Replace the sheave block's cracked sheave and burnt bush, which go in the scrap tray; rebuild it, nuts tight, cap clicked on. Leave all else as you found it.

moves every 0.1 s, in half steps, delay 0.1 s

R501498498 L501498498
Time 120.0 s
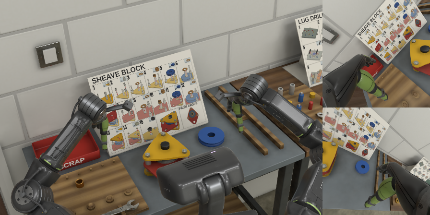C536 R547741562500600500482500598096t515488623i521606624m504606625r487607622l472604602e608733507 L436737540500600500520500402096t515512623i521394624m504394625r487393622l472396602e398728466

Re503492497
R499498498e508480491
Re509472489 L499498498
Re512472486
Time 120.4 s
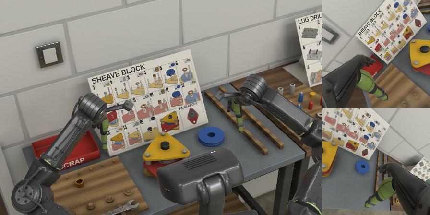C536 R547741562500600500482500598096t515488623i521606624m504606625r487607622l472604602e610729505 L436737540500600500520500402096t515512623i521394624m504394625r487393622l472396602e398728466

hold
R501498498
hold
hold
B502497501
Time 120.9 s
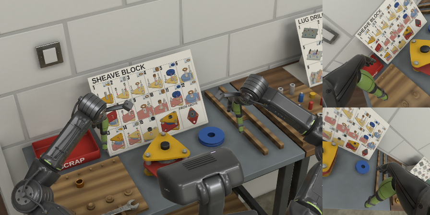C536 R547741562500600500482500598096t515488623i521606624m504606625r487607622l472604602e611727504 L436737540500600500520500402096t515512623i521394624m504394625r487393622l472396602e398728466

B507490503
B514479506
B521468509
B528459512
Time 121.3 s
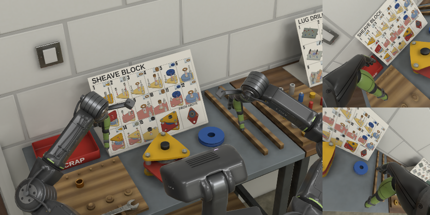C536 R550740569500600501480499598096t515488623i521606624m504606625r487607622l472604602e616727513 L440737544501600500521500402096t515512623i521394624m504394625r487393622l472396602e405728471

B532453514
B535449515
B536447516
B535449515
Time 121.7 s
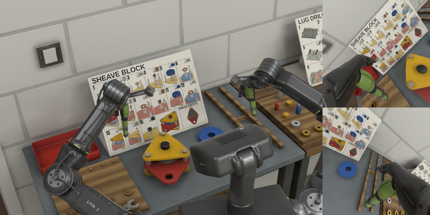C536 R561741587500600500477500597096t515488623i521606624m504606625r487607622l472604602e627727529 L452737558500600500525500403096t515512623i521394624m504394625r487393622l472396602e416728481

B533452514
B529458512
B523466510
B516476507
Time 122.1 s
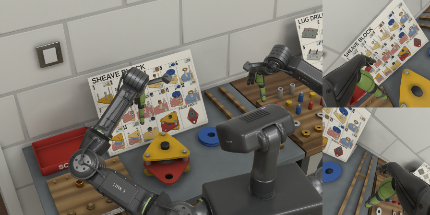C536 R572741606500600500473500596096t515488623i521606624m504606625r487607622l472604602e639727552 L464737573500600500529500404096t515512623i521394624m504394625r487393622l472396602e431728495

B508487504
hold
hold
hold
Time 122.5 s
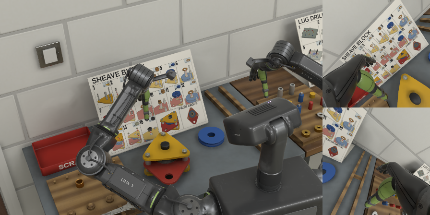C536 R574741610500600500472500596096t515488623i521606624m504606625r487607622l472604602e643727559 L466737576500600500530500405096t515512623i521394624m504394625r487393622l472396602e435728498

hold
hold
hold
hold
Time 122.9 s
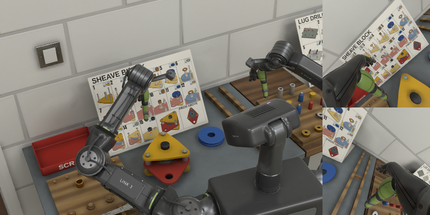C536 R574741610500600500472500596096t515488623i521606624m504606625r487607622l472604602e643727559 L466737576500600500530500405096t515512623i521394624m504394625r487393622l472396602e436728499

hold
hold
Li499500500m500507500r500502500
Li497500500m500533494r500520501l501508504
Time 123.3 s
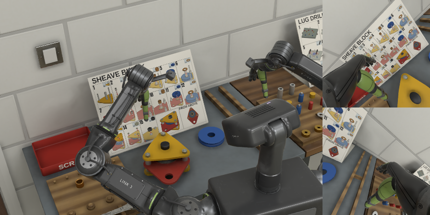C536 R573741610500600500472500596096t515488623i521606624m504606625r487607622l472604602e643727559 L466737576500600500530500405096t515512623i521394624m504394625r487393622l472396602e436728499

Li495500500m501555473r501552487l503537506
Li495500500m502551457r502562458l507561486
Lm502528461r502542447l506554460
Lr502515460l505527456
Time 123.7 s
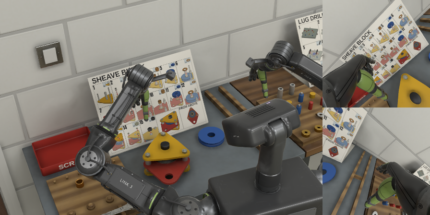C536 R573741610500600500472500596096t515488623i521606624m504606625r487607622l472604602e643727559 L466737576500600500530500405073t515512623i516395624m505453591r489455595l476448600e436728499

Lm501503491r501502486l501504474
Lm500501494r500500498l500500491
Lm500500496r500500498
Rt500501500i500499500m500499500r500499500l500499500 Lt500499501i500502501r500499497l500500496
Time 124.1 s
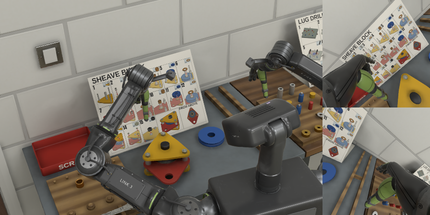C536 R573741610500600500472500596096t515488623i521606624m504606625r487607622l472604602e643727559 L466737576500600500530500405071t515512623i515395624m506457575r490460569l479462563e436728499

R491500492t500512501i500488501m500488500r500488500l500491505 L496502489501500498500t500488501i500517499
R476502482500498500500t500511501i500487501l500492504 L488506474501498496500
R451506469500494500500t500514501i500487501m500488500r500489500 L473512454502498493500t500487501i500513495
R430508457500492500500t500513500i500488500m500488500r500488500l501490503 L461518433505498488500i501513483
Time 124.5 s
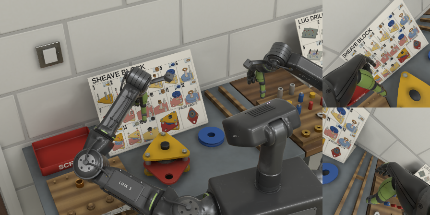C536 R570741608500600500471500596081t515499624i521593625m504596625r487596622l472596607e642727559 L464738573502600501531500405052t515501626i515411623m506457575r490460566l479461560e434730497

R417510448500492500500t500513500i500489500m500488500r500488500l500487502 L452524418506496486500t500496497i501511485
R412510443500492500500t500512500i500490500m500488500r500488500l500488501 L450526413505496484500t500494493i501510489
R412510443500490500500t500505500i500499500m500499500r500494500l500496499 L450526413504496484500t500489485i501509497
R412510445500490500500t501517498i500492499m500496499r500495500l500498499 L451526415504496484500t500489484i501511500
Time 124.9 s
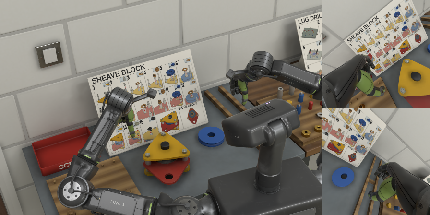C536 R549744596500600500464500593051t515514624i521580626m504581625r488581622l473581609e629725564 L453745553514599506534501406034t516490618i516427607m506457575r490460566l479461560e424738471

R415510447500490500500t500501500i500498500m500499500 L453526416505496484500t501490488i501505500
R414512445500490500500t501514498i500489499m500493499 L455526413505496484500t501490495i500504500
R414512445501492502500t499494500i500501500m500497500 L457522421504498486500t501490499i500502500
R415510447499492502500t500495500 L466518435503498489500t500498499i500503499m500500499
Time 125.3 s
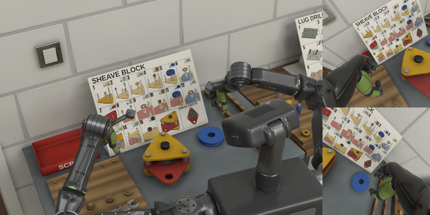C536 R530747584501600501458500591036t516524623i521573625m504577625r488578622l473580609e613723566 L443750536525596510536501407017t516477607i517434608m506457575r490460566l479461560e424741444

R415512447498490501500 L475512453501498491500t501494498i502509496m500500497r500500497l500499498
R415512447500490500500 L487508472503498495500t501498500i500501500m499500500r500500499l500500499
R413512447501490502500 L494504487m500500501r500500501
R412510445501490502500 Lt500499501i499497502
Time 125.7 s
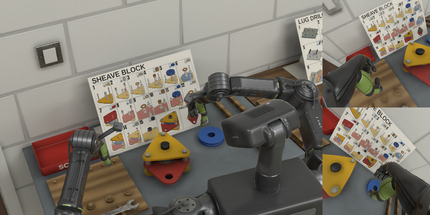C536 R513749575501600500452500588046t515516624i521577625m504577625r488578622l473580609e601722566 L439753529529595512537501407011t517473606i518438606m506457573r490460565l478461559e427740434

R414510445501492502500 Lt500494498i501506498m500500498r500500499l501500499
R415510447501492502500 L504496499t500498500i500499501m500499500r499500500l500500501
R424516450500490500500e427494472 Li500498501m500500501r499500500l500500501
R437524459500492500500e448482472 Lr500500501
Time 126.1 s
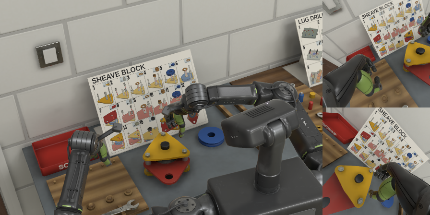C536 R492753562501600500445500584046t515516624i521578625m504577625r488578622l473580609e579720561 L439753529529595512537500407009t517470606i518437608m506456574r490460566l478461560e427740433

R460526472501494502500e468478478
R483522486e488486489
R496514495e494496495
Re498500499
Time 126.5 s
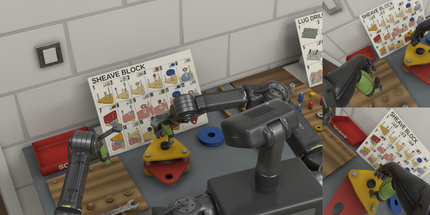C536 R486758559500600500443500582046t515516624i521578625m504577625r488578622l473580609e575718558 L439753529529595512537500407010t517471607i518435608m506457575r490460566l478461560e427740433

hold
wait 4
R504498499
R506496498 L504496499
hold
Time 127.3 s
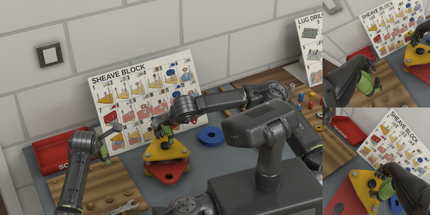C536 R486758559500600500443500582046t515516624i521578625m504577625r488578622l473580609e575717558 L439753529529595512537500407010t517471607i518435608m506457575r490460566l478461560e427740433

L506496498
L504496499
hold
R502502499
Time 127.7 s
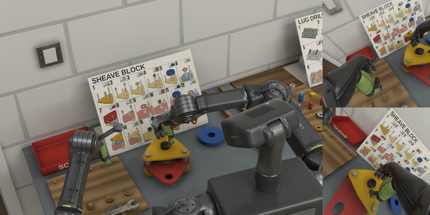C536 R486758559500600500443500582046t515516624i521578625m504577625r488578622l473580609e575717558 L439752529529595512537500407010t517471607i518435608m506457575r490460566l478461560e427740433

R502514501
R501524502
R500522500
R501516498
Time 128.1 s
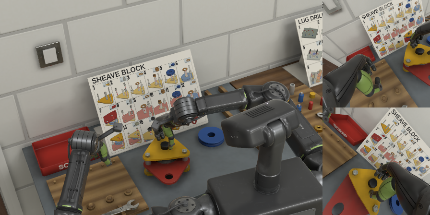C536 R486761559500600500443500582046t515516624i521578625m504577625r488578622l473580609e575719558 L439752529529595512537500407010t517471607i518435608m506457575r490460566l478461560e427740433

hold
hold
Rt500501500i500499500r500499500l500498500
Rt500505500i500496500m500496500r500495500l500494500
Rr500495500
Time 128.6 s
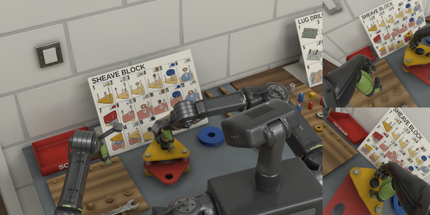C536 R486763559500600500443500582046t515516624i521577625m504577625r488578622l473579609e575720559 L439752529529595512537500407010t517471607i518435608m506457575r490460566l478461560e427740433

Ri500495500m500496500r500495500l500495500
Rt500503500i500496500m500496500r500495500l500495500
Rt500503500i500496500m500496500r500495500l500495500
Ri500496500m500496500r500495500l500495500
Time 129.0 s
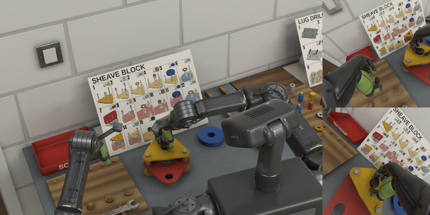C536 R486763559500600500443500582036t515521624i521572625m504573625r488572622l473572609e575720559 L439752529529595512537500407010t517471607i518435608m506457575r490460566l478461560e427740433

Rt499503500i500496500m500496500r500495500l500495500
Rt499503500i500501500m500496500r500495500l500495500
Rt500503500m500501500r500495500l500495500
Rt500504500r500494500l500495500
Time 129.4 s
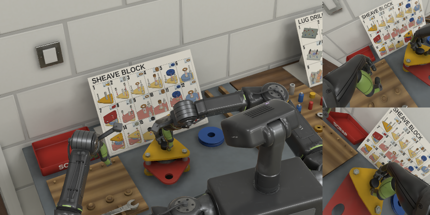C536 R486763559500600500443500582029t515525624i521569625m504569625r488565622l473566609e575720559 L439752529529595512537500407010t517471607i518435608m506457575r490460566l478461560e427740433

Rr500494500l500495500
Rt500504500r500494500l500495500
Rt501506499i500496500m500498500r500505500l500506500
Rt502519494i500489497m500494498l500508500
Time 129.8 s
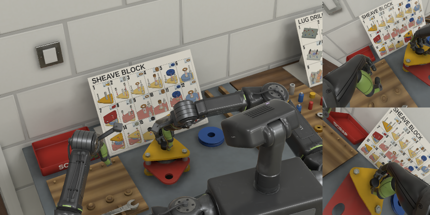C536 R486763559500600500443500582028t515527624i521571625m504571625r488558622l472559609e575720559 L439752529529595512537500407010t517471607i518435608m506457575r490460566l478461560e427740433

Rt503530488i499483495m500491497
Rt504532486i499483495m500491497
Rt503528489i499485496m501491497r500499500l500499500
R502498501t503530488i499483495m501490497r500499500
R502496501t503531487i499482495m501489497
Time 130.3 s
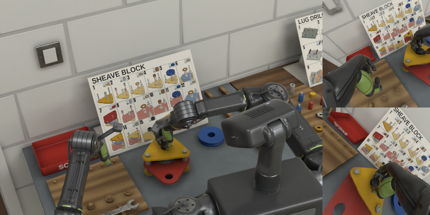C536 R486763559500600500443500582024t516531624i521569625m504570625r488564622l472567609e575720559 L439752529529595512537500407010t517471607i518435608m506457575r490460566l478461560e427740433

R502494501t502527489i500484495m500490497
R502492501t502529488i500483495m500489497
R502488501t503531487i499482495
R502484501
R502486501m501489496
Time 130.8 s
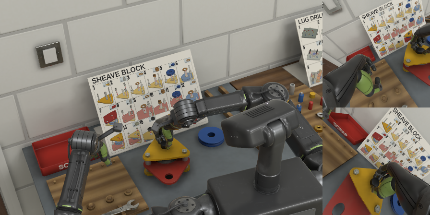C536 R486762559500600500443500582023t515531624i521569625m503570626r488564622l472566609e575719558 L439752529529595512537500407010t517471607i518435608m506457575r490460566l478461560e427740433

R502484499
R501480498t501522492i500485496m501490497e498482492
R515480502t501520493i500486496e512468492
R540482509500504500500e532470501
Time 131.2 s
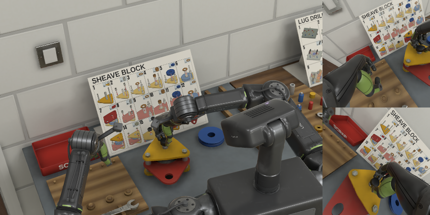C536 R487758559500600500443500582024t515531624i522570625m504570626r488564622l472566609e576715557 L439752529529595512537500407010t517471607i518435608m506457575r490460566l478461560e427740433

R567488515500508500500
R586492520498512501500
R597496525500512500500
R599498524500512500500t502524491i499486496m501490496
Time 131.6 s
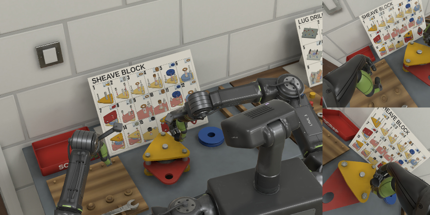C536 R501757563500600500449500586024t515530624i522569625m504570626r488564622l472566609e587713560 L439752529529595512537501407010t517471607i518435608m506457575r490460566l478461560e427741433

R599498524499514498500t503528489i498484495m501489496e581510517
R599498522499514498500t503530487i498482495m501488496e581514513
R599498524499512498500 L509500503499504502500
R601498523499512498500m501488495 L522504512499508504500
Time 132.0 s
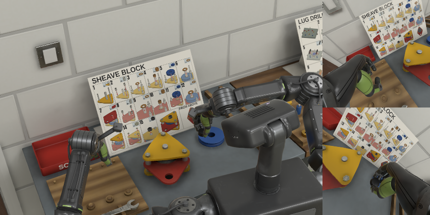C536 R524757568500600500458500591023t515531623i521569625m504570626r488564622l472566609e610715564 L439753529528595511536500407010t517471607i518435608m506457575r490460566l478461560e427741434

R599500524499512498500i499481494 L539508524499514509500
R599504524500514500500t502522492i499485496m501489496 L554514534496520516500
R586524522500514500500t502519493i499487496m501490496 L563518541497522518500
R568554517499512498500 L570520543498526520500e489504572
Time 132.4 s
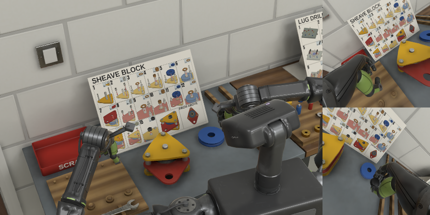C536 R545759573499600500467499595024t515531624i521569625m504570625r488564622l472566609e629719562 L450756536520598506524501403010t517471607i518435608m506457575r490460566l478461560e424742444

R542580508499512498500t502522492i499486496 L570520545498526520500e492500578
R520592502500512500500t502521493i500487497m501491497 L570520545498526520500
R506584500500510500500 L565522541497526518500
R502568499500508500500 L557524535496522516500
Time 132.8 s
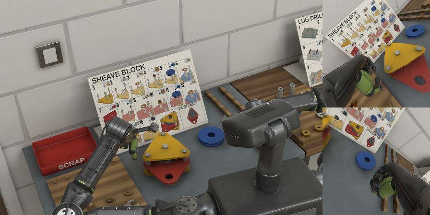C536 R550777574500600500475500597024t515530624i522569625m504570625r488564622l472566609e633727563 L463761545507600501504501400010t517471607i518435608m506457575r490460566l478461560e423742461

R501546498 L541522523498516513500
R503526497500502500500 L524516511500512508500
R503510497 L511510501
hold
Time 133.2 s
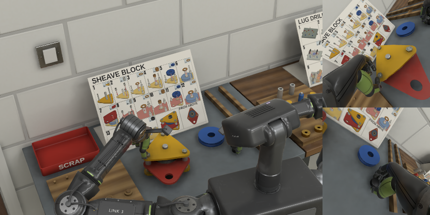C536 R550784574500600500477500597024t515530624i522568625m505570625r488564622l472566609e632731564 L469765549500600500495500400010t517471607i518435608m506457575r490460566l478461560e423743468

L502498499500500500500
hold
Rt502521493i499489497 L502498499
Rt501510498i499495499m500496499
